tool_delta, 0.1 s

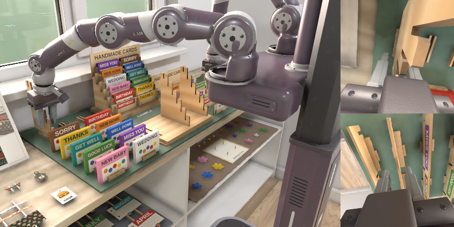R 194 436 1243, 3 100 3, -76 0 65, 30. L -427 452 919, -16 98 14, 65 0 76, 36. Base. Camera 1289, 0 42 91, 100 -1 0

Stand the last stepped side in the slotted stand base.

R500500500 L499500500500500500464 B500500500
